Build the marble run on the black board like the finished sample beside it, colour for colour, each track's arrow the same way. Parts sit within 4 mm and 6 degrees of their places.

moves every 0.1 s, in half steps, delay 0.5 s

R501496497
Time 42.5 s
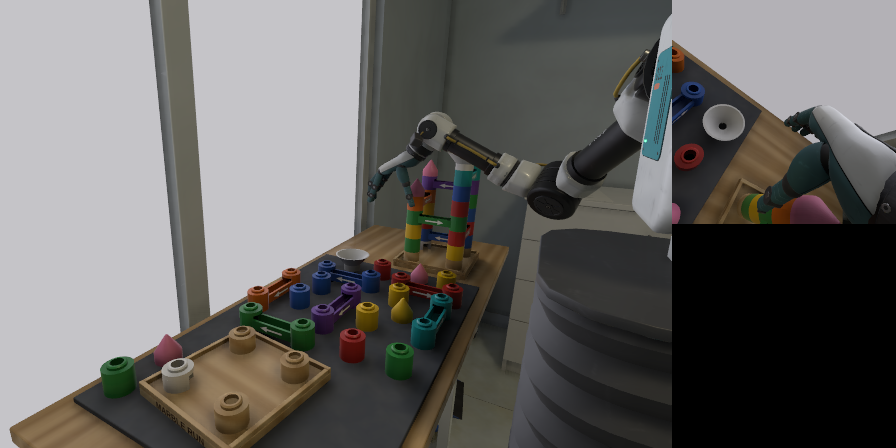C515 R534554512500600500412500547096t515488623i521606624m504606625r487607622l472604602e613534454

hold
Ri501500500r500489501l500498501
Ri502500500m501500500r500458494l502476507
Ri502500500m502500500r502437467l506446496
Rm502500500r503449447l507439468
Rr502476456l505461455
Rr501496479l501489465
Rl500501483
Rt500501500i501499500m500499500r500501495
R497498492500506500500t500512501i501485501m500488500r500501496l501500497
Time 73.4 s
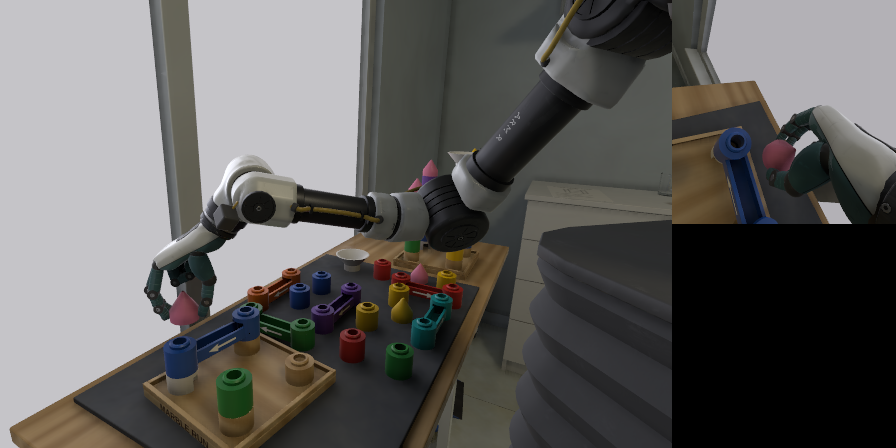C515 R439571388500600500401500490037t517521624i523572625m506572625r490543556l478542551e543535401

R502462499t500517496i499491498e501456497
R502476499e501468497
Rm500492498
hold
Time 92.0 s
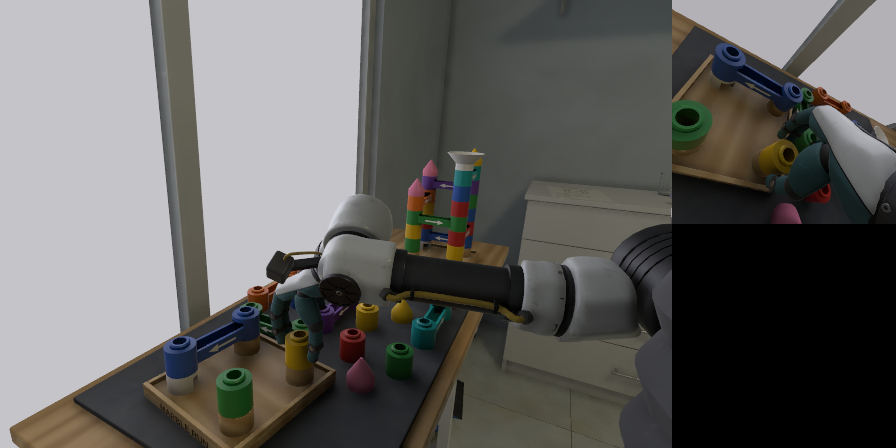C515 R484581379500600500434500575054t514511624i524581625m507581625r490542558l478541552e574533330

Rt501500500r500500502
Rr500500502l501500501
R502486499
R502468499
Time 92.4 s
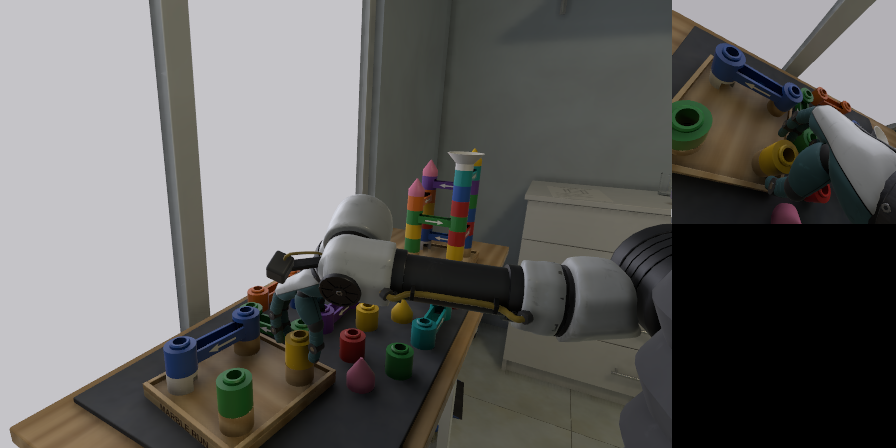C515 R484581379500600500434500575057t514511624i524583625m507583625r490540563l478540557e574533330

R506454506l500499501
R515452516502502499500
R535460539502506499500
R559474567500508500500
R576488586500510500500
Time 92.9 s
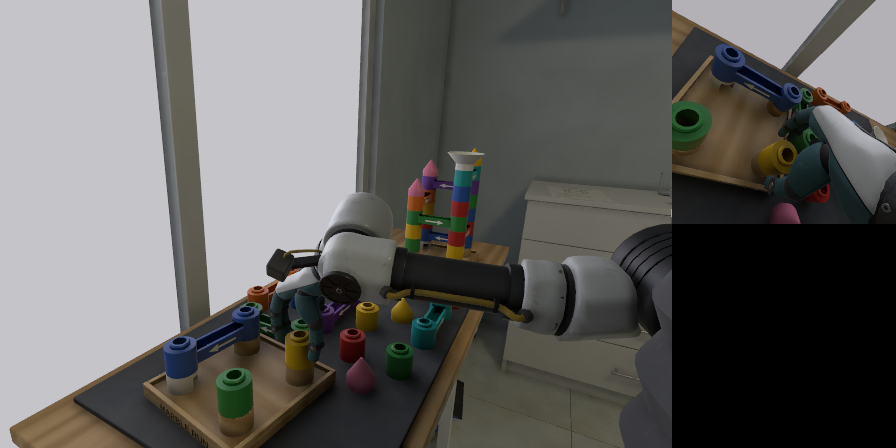C515 R484579379500600500434500575057t515511624i524583625m507583625r490540566l479540559e574533330

R584496595500512500500
R584500595500512500500
R583500594500512500500
R581502590500510500500
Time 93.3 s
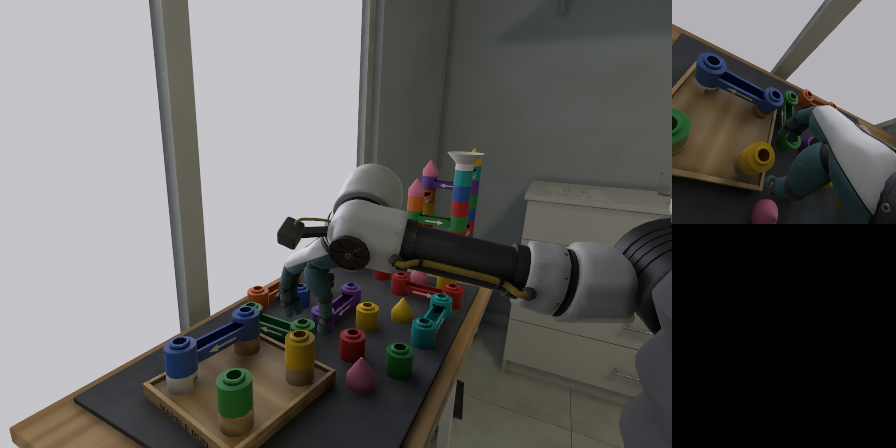C515 R489571385500600500435500576057t515511624i524583625m507583625r490540566l478539560e577533333

R581504590500510500500
R582506592502512499500
R583506594502512499500
R582506592500512500500
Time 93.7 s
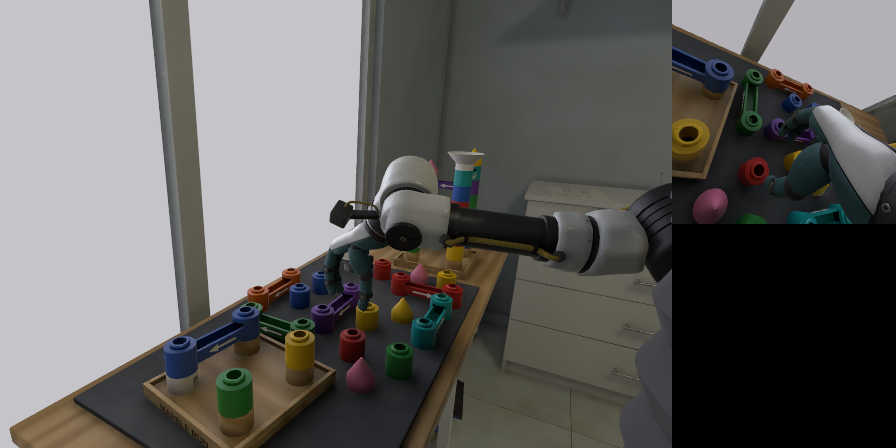C515 R505571404500600500441500581057t515511624i524583625m507583625r490540566l478539560e593528353

R581508590500510500500
R584508591500510500500
R584508591502510499500
R586508590502512499500
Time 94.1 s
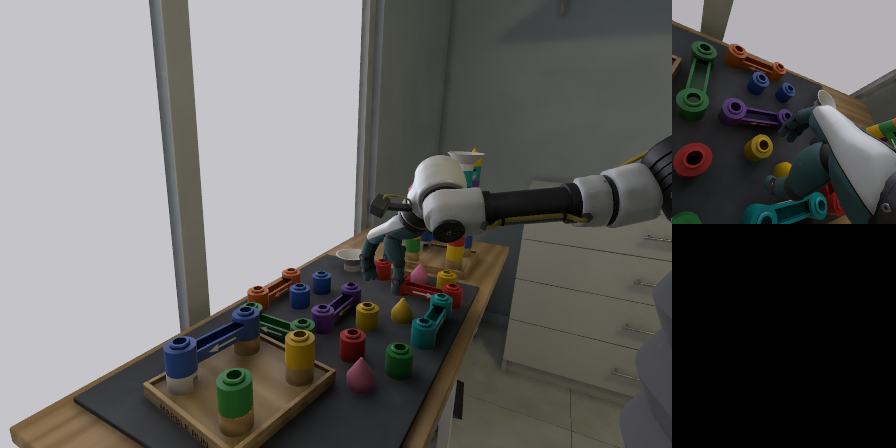C515 R522573422500600500448500585057t515511624i524583625m507583625r490540566l478539560e609514371

R586508590502510499500
R583508586500510500500
R580508581501508502500
R567506566503508501500
